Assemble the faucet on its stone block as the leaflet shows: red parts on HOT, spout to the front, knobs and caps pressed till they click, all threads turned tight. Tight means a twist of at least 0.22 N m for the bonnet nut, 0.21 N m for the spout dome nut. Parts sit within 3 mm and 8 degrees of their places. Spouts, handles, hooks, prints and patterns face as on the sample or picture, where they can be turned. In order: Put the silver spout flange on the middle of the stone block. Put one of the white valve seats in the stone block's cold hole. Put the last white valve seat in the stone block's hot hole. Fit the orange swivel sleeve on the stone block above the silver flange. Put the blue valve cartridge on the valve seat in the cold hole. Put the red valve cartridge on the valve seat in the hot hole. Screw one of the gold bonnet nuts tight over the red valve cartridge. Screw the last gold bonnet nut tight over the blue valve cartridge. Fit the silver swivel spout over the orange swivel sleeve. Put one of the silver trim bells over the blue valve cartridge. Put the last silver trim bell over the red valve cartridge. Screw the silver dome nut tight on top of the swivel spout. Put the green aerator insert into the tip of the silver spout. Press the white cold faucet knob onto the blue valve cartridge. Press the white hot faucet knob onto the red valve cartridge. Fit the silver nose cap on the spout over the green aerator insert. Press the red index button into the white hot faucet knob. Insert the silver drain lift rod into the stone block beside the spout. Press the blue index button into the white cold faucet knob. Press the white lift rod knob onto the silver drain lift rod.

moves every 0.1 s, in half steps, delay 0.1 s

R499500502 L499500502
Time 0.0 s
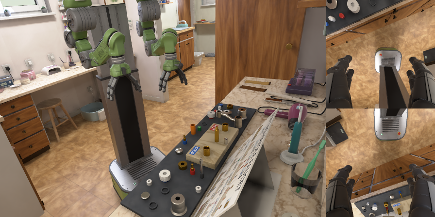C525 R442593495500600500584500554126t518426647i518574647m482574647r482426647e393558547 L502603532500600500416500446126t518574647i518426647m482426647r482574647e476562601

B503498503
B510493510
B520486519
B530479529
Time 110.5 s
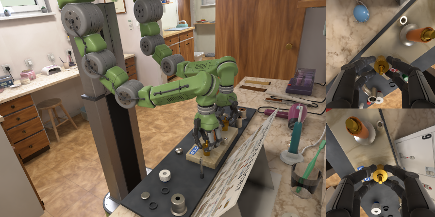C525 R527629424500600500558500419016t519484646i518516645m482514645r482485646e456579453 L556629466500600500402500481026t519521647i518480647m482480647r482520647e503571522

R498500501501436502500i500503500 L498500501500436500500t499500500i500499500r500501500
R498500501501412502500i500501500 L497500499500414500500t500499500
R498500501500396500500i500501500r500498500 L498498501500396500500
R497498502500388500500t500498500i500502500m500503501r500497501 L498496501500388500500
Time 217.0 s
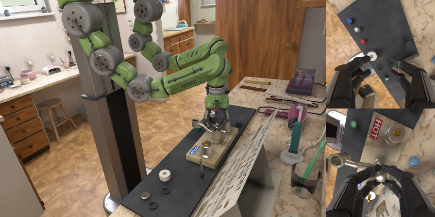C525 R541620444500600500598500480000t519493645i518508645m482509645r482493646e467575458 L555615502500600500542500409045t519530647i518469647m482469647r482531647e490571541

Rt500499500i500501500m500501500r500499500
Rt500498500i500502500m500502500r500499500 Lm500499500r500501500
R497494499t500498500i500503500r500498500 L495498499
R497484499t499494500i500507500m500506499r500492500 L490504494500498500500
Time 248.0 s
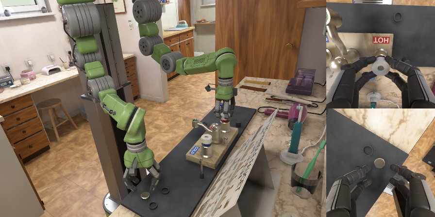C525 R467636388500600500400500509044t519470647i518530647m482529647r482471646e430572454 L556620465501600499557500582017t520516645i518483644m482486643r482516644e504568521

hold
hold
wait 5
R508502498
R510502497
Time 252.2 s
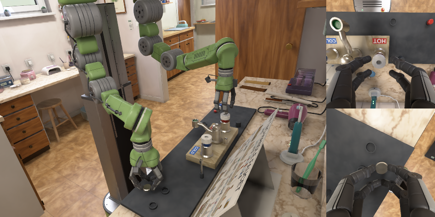C525 R473636391500600500402500522023t519483646i518522646m482506642r482496642e430573455 L556609467500600499560500580042t518529646i518471646m482471647r482529646e503565522

R567462586500572500500 L504530597500534500500
R571464588502574499500 L508550599502534499500
R572464586502576499500 L508556595502534499500
R571466584502576499500 L507556593503534501500
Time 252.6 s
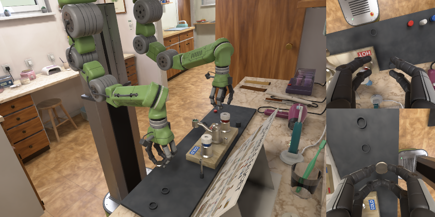C525 R486627409500600499426500567023t519483646i518522646m482506642r482496642e429573460 L557615487500600499577500564042t518529646i518471646m482471647r482529646e498567532

R572466586502576499500 L504556592501534502500
R569466585502576499500 L504556592500534500500
R568466588502576499500 L504554592501534497500e468510532
R570464587502574499500 L504552588502532499500
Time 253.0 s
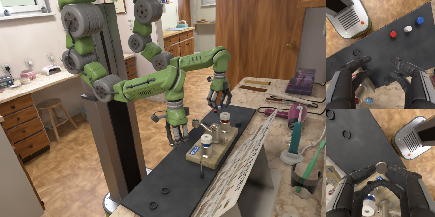C525 R501621426499600499472500596023t519483646i518522646m482506642r482496642e433573461 L558627506499600499590501543042t518529646i518471646m482471647r482529646e491571541

R570464587502576499500 L504542571502526499500
R569464585502576499500 L503530549502518499500
R567466581502574499500 L501516527502510499500
R565468578502570499500e557482511 L500506512
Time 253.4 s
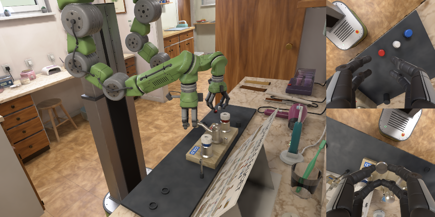C525 R516613445499600500526500597023t519483646i518522646m482506642r482496642e443573461 L559635519500600500596500527042t518529646i518471646m482471647r482529646e487573545

R550484564502556499500e547486510
R529504539502534499500e525500507 L497498499499500498500
R509516516502516499500
hold
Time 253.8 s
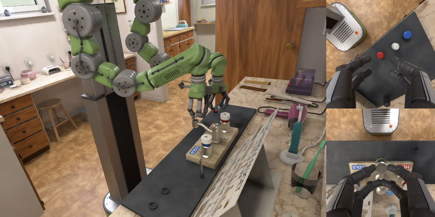C525 R526612456499600500557500582023t519483646i518522646m482506642r482496642e452571464 L559636520500600500597500526042t518529646i518471646m482471647r482529646e486573545

R497502499
hold
hold
hold
hold
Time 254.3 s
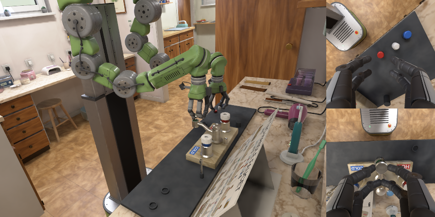C525 R526612456500600501558500582023t519483646i518522646m482506642r482496642e452571464 L559636520500600500597500526042t518529646i518471646m482471647r482529646e486573545

R494498501
R491498500 L497498499
hold
hold
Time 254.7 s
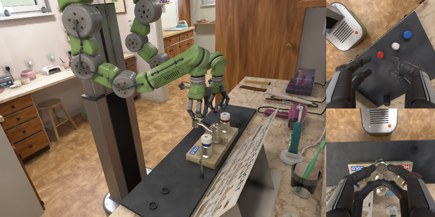C525 R525612456500600501557500582023t519483646i518522646m482506642r482496642e452572464 L559636520500600500597500526042t518529646i518471646m482471647r482529646e486573545

hold
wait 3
R495506499
R494512497
R496514498
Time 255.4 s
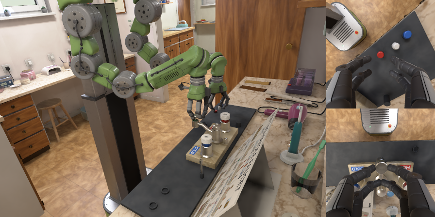C525 R524613456499600501557500582023t519483646i518522646m482506642r482496642e451572464 L559636520500600500597500526042t518529646i518471646m482471647r482529646e486573545

R497510499499500498500
R497508499
R497508499
R498510501
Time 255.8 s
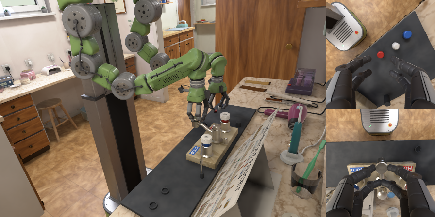C525 R524616455500600500557500582023t519483646i518522646m482506642r482496642e450573464 L559636519500600500597500526042t518529646i518471646m482471647r482529646e486573545

R497512502
R496512500
R496514500i501466485
R496512500498500501500
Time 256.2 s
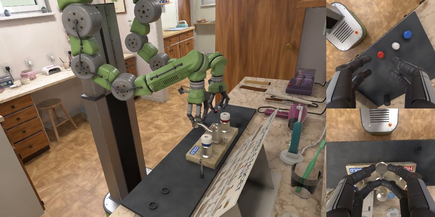C525 R524617455501600500557499582023t519483646i518522646m482506642r482496642e450574464 L559636520500600500597500526042t518529646i518471646m482471647r482529646e486573545

R496512500
hold
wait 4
R496502500t500512495i500482494m500490495r500510495 L498508501t500496500i500505500m500505500r500496500
R496494500t500501500i500499500m500499500r500501500 L498516501
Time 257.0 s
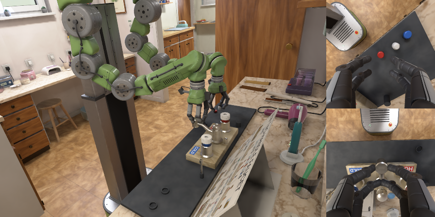C525 R525617455500600500557500582023t519483646i518522646m482506642r482496642e451574464 L559636520500600500597500526042t518529646i518471646m482471647r482529646e486573545

Rt500499500i500501500m500501500r500499500 L498524501t500496500r500496500
Rt500499500i500501500m500501500r500499500 L497524499t500495499i500507498m500508498r500493498
Rt500498500i500501500m500501500r500498500 L496522500t500499500i500501500m500501500r500499500
Rt500498500i500502500m500502500r500498500 L497518502
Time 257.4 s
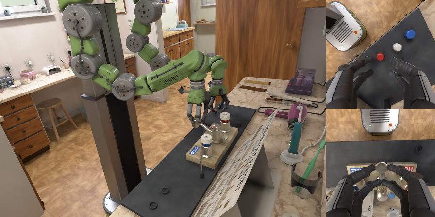C525 R524617455500600500557500582028t519481647i518525647m482508643r482494642e450574464 L559640520500600500597500526031t518524646i518477646m482477646r482524646e486575545

Rt500491500i500508500m500514502r500485502 Lr500502501
R498498501t500491500i500509500m500517503r500481503
Ri500506500m500516503r500482503 L499498498i500499500
Ri500501500m500510502r500489502
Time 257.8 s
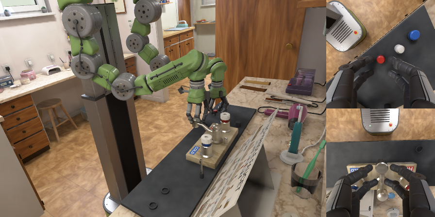C525 R524617455500600500557500582042t519473647i518531647m482518645r482482644e450574464 L559643520500600500597500526031t518524646i518477646m482476647r482524646e486575545

R497498499i500497500
Rr500497501
Rm500502500 Lt500495500i500505500m500506500r500495500
L498500501t500490500i500511500m500511500r500490500
